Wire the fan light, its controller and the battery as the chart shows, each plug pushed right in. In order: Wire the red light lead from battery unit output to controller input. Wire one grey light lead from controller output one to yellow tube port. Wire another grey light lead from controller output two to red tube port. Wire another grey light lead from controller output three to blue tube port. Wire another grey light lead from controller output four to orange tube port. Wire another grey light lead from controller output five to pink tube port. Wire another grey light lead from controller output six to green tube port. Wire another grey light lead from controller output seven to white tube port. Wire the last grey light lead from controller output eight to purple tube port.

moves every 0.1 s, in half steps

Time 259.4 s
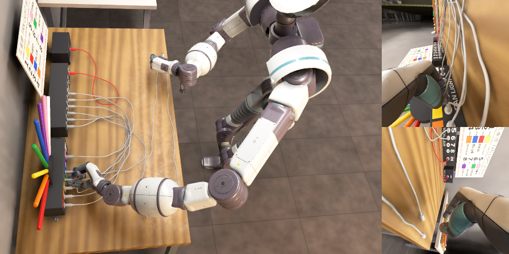C558 R517879578493550586401488499006t521539653i524577655m509554593e600872631 L435889413414551493515512402000t518457653i526431656m509444579e579805378

L500500500
L502500500
L504500503
Lt506475491i503524490
Lt507472490i504526488
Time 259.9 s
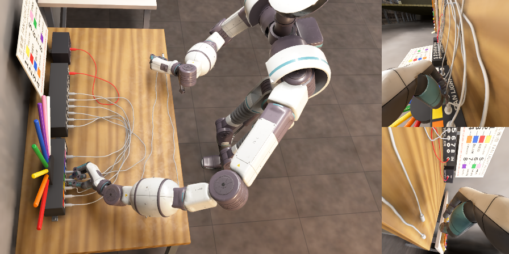C558 R517879578493550586401489499006t521539653i524577655m509554593e600872631 L435889413414550493515512402000t517456653i530432656m509444579e580805377

L504500503500500500500
Li499526488
Lt510474491i503526489
Lt511473491
L498496502
L492496501t511472490i503527488
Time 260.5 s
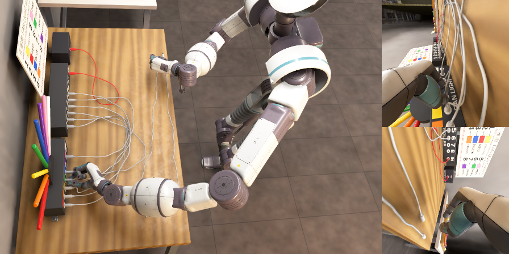C558 R517879578493550586401489499006t521539653i524577655m509554593e600872631 L435890413414551493515512402000t515455653i526431656m509444579e580805377

R500500500 L490498501
L488498500
L486498500
L484498500
L484498500
L482498500t508473490
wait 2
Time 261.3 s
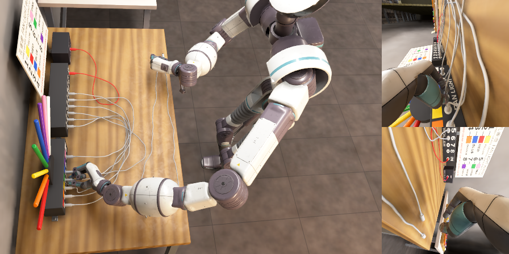C558 R517879578493550586401488499006t521539653i524577655m509554593e600872631 L435889413414551493515512402000t516455653i527431656m509444579e579805378

Rt500498500i500502500e509506495 L488498500t504486496i500514495
Re516510488 L494498501t500501500i500501500
Re520512486 L496498499i500499500
Re522510487 L496498499t501500500
R500502500498500500500e522510487 L492494501500494500500t501500500i500500499
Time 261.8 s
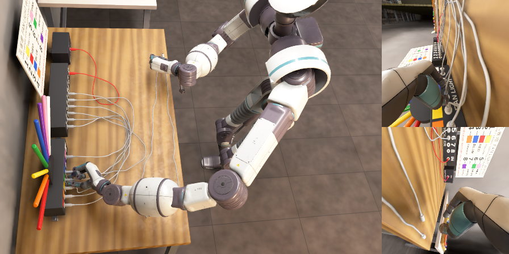C558 R517879578493551586401489499008t521537654i524579655m509554593e604875628 L434889413414551493515512402000t516458653i527429656m509444579e579805377

R500500500496500499500e522512487 L490484503500488500500i500499500
R502500500496500499500e524512487 L501472506500476500500t500504500i500495500m500500501
R500498502496500501500e524510487 L519460509500468502500t502506500i498493500m500501506
Re522508489 L536454505500468502500t503504500m500502509
R502498500498500502500e518508488 L544460502500470500500t504501500i498498499m500502509
